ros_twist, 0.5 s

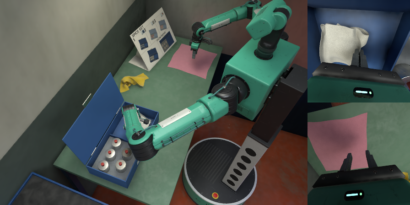R 529 -236 999, -1 0 -100, -34 94 0, 42. L 477 437 881, 3 -10 -99, -22 97 -11, 3. Base. Camera -140 946 2135, 42 -46 -78, -75 -66 -1

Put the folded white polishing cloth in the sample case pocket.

right_twist: {linear: {x: 0.000, y: 0.000, z: 0.000}, angular: {x: 0.00, y: 0.00, z: 0.00}}
right_gripper: {position: 0.042}
left_twist: {linear: {x: -0.006, y: 0.038, z: 0.003}, angular: {x: -0.02, y: 0.01, z: 0.15}}
left_gripper: {position: 0.001}
cmd_vel: {linear: {x: 0.000, y: 0.000}, angular: {z: 0.000}}
